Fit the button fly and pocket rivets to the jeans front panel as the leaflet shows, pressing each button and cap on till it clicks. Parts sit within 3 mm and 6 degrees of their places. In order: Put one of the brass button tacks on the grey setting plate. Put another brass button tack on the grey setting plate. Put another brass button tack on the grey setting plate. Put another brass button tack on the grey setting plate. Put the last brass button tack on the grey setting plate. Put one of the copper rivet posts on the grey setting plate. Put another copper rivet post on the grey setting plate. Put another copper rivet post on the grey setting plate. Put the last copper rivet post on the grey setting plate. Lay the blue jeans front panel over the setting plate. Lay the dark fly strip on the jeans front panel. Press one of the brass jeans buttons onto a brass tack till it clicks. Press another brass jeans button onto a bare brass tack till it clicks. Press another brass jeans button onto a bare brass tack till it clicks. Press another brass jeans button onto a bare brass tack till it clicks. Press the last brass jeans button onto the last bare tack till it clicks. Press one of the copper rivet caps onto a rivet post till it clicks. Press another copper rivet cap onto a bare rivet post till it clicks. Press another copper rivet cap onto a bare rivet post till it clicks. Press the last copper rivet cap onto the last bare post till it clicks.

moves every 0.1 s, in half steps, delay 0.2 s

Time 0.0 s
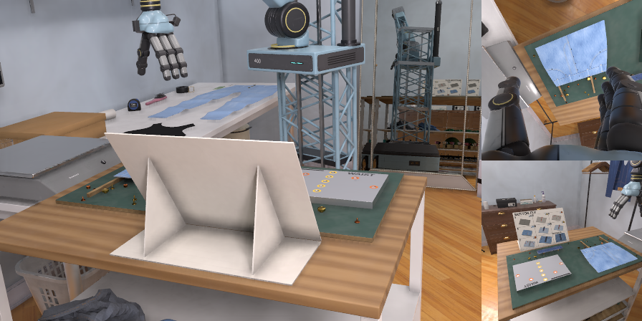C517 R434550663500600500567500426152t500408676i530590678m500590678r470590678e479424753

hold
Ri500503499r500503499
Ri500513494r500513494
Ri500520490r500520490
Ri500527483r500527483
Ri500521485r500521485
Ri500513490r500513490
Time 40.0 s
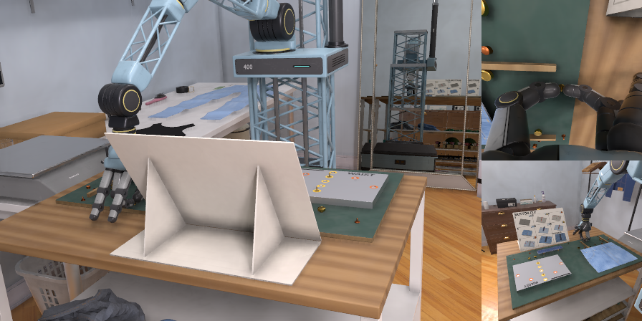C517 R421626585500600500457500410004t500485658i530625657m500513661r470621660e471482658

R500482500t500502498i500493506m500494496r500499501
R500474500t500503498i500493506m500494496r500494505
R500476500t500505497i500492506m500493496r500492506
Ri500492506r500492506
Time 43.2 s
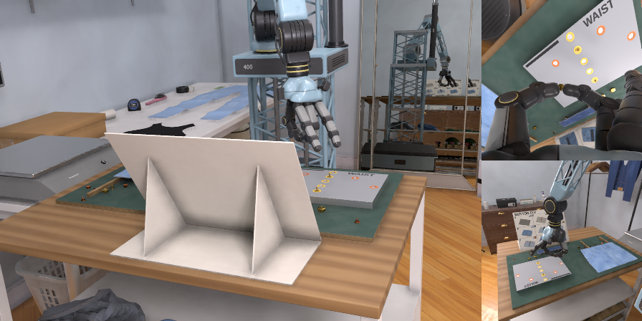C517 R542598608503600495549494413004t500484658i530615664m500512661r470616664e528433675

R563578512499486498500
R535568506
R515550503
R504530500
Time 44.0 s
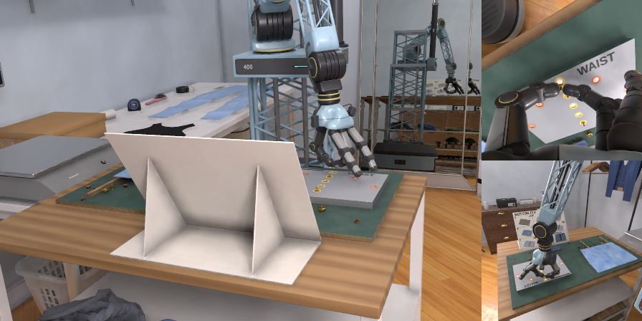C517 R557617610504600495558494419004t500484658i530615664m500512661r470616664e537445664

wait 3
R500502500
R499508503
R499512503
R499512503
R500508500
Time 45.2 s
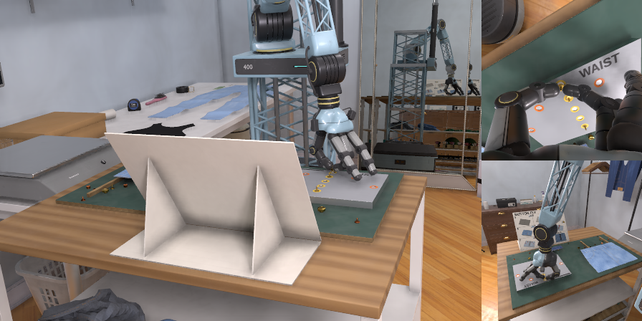C517 R557621611504600495558494419004t500484658i530615664m500512661r470616664e538447662

R500508500
R500508500
R500498500
R500498500
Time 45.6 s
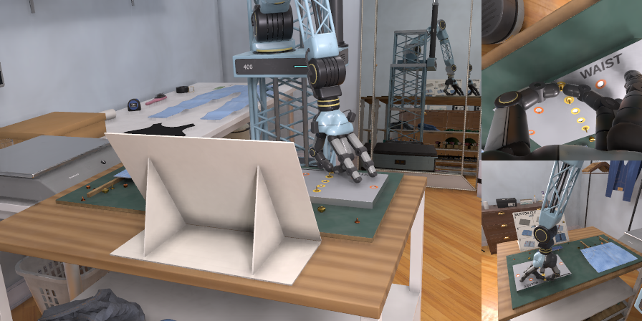C517 R557622611504600495558494419004t500484657i530615664m500512661r470616664e538448662

hold
hold
hold
hold
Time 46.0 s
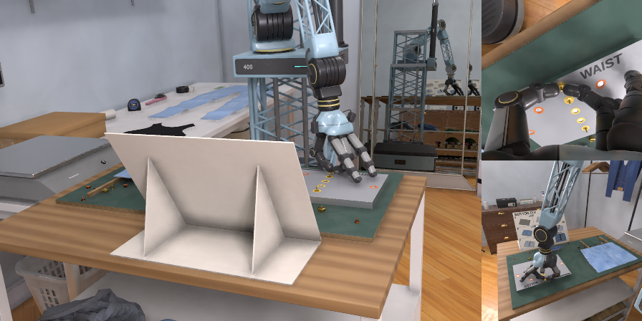C517 R557621611504600495558493419004t500484658i530615664m500512661r470616664e538448662

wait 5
Rt500501500m500499499r500502499
Rt500500499m500499500r500501500
Rt500499500m500501500
hold
Rt500498500m500502500
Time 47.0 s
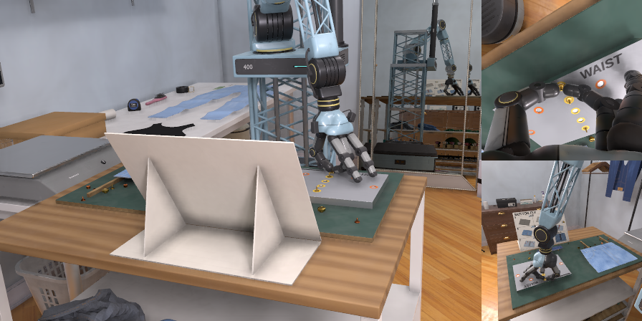C517 R557621611504600495558493419004t500484657i530615664m500512661r470618663e538448662

Rt500497500i500505497m500505499r500505496
Rt500498500i500507495m500504499r500506495
Ri500507495
Ri500504496r500505495
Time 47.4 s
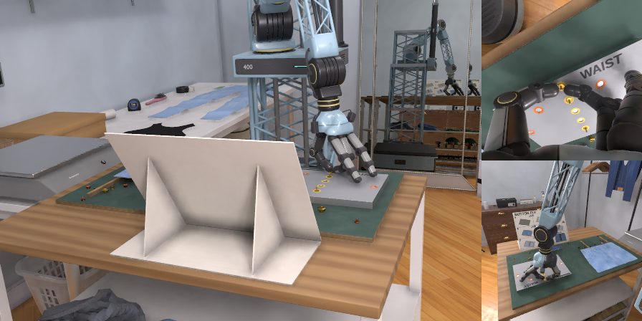C517 R557621610504600495558493419010t500482657i530618662m500515660r470618663e538448662

hold
Ri500502498r500505496
Rr500503497
hold
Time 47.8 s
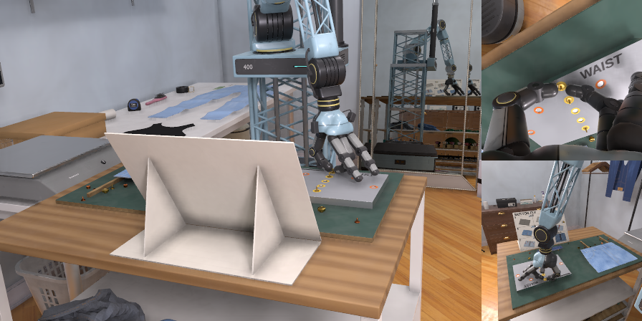C517 R557621611504600495558493419012t500481657i530623658m500517660r470619662e538448662

R500496500r500505496
R500492500r500503497
R500486500
R498482501r500505496
R492474497500502500500r500503497
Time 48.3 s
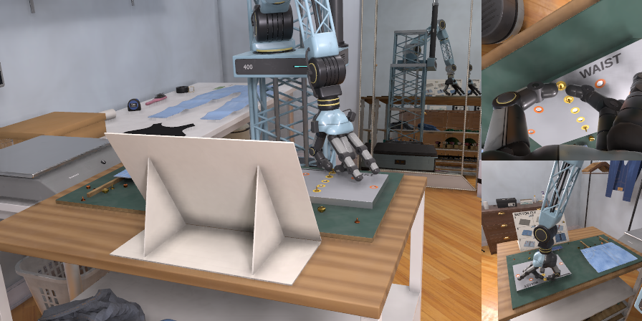C517 R557621610504600495558493419012t500481657i530625656m500517660r470620661e538447663

R480466492501506502500
R460464485501520502500r500505496
R438468476500540500500r500505496
R419478470502554499500
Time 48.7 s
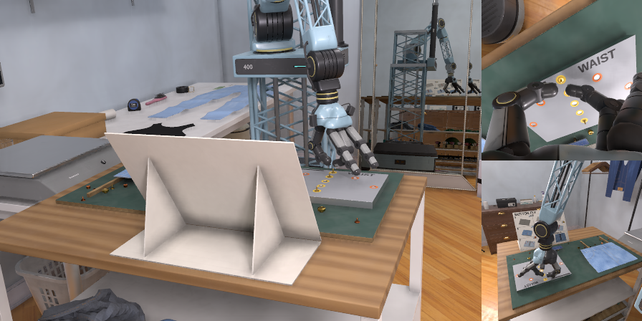C517 R554615609503600495556494417012t500481657i530625657m500517660r470618663e536443666

R406486463503562501500r500504496
R401492462503566501500
R397496459501566502500r500503497
R394500461502566499500r500503497
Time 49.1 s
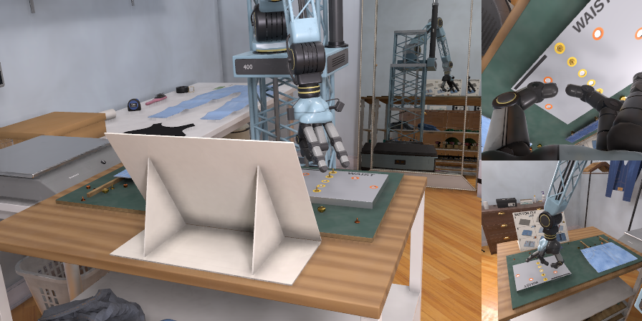C517 R537610603501600495519495402012t500481657i530625657m500517660r470622659e531442666

R395500460502566499500
R395500458500566500500
R396500457501564502500
R395500458500564500500r500503497
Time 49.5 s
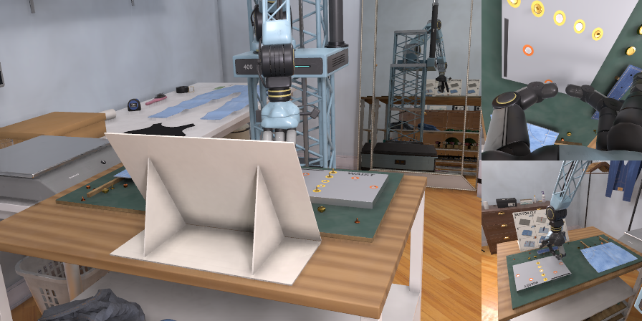C517 R516610594499600497471497404012t500481657i530625657m500517660r470621660e526447662

R395498458502566499500
R393498459502566499500
R395500460500566500500r500503497
R395502460500564500500
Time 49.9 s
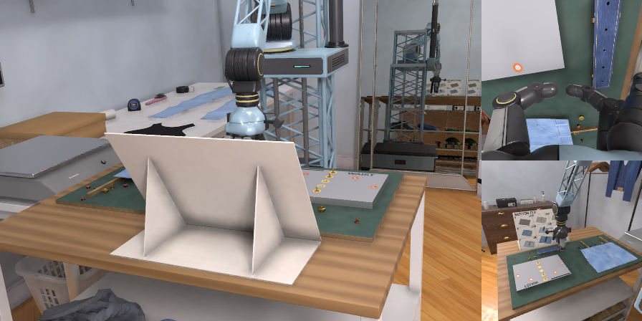C517 R494610585499600499430498429012t500481657i530625657m500517660r470620661e521454657

R395500460500564500500r500503497
R398506461499566498500r500503497
R403516461499566498500r500503497
R411530468499558498500r500503497
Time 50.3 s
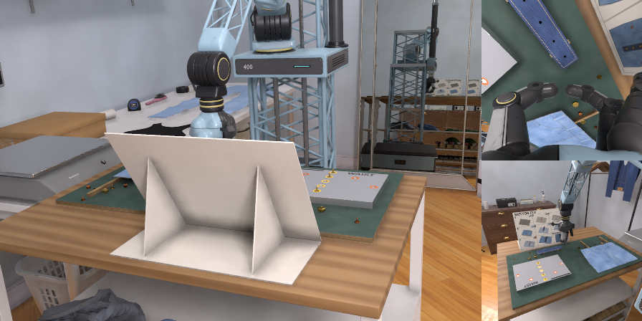C517 R472610577499600500405499469012t500481657i530625657m500517660r470618663e514465651

R431540473498542501500r500504496
R455542483498526501500
R477536491r500506495
R492526497
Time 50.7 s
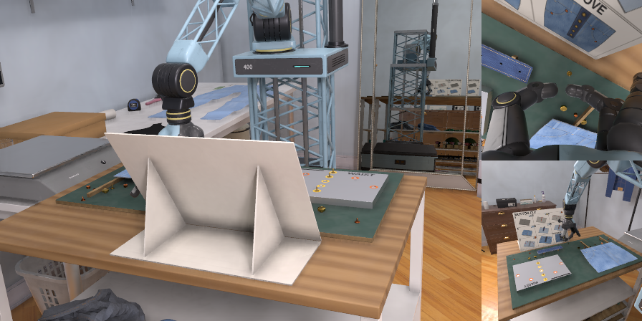C517 R456617570500600501400500506012t500481657i530625657m500517660r470615665e507479646

hold
Rr500505496
Rr500505496
Rr500505496
